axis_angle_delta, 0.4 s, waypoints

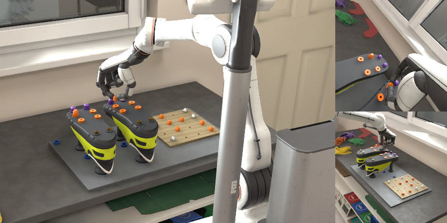R 675 127 191, 0 -1 -100, 82 57 0, 2, tips 24 49 154, 26 82 157, 9 64 89, -14 61 79, -32 59 72. Base. Camera -916 758 981, 80 -42 -44, -45 -89 4

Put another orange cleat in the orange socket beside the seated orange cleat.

position: 1.4 6.9 -0.8; rotation: 0.89 -0.38 0.25 0.7; gripper: 0.0; thumb: 0.0 0.7 -0.2; index: 0.1 -0.7 -0.3; middle: 0.0 -0.1 0.1; ring: 0.0 0.0 0.0; little: 0.1 0.0 0.1
base: 0.0 0.0 0.0
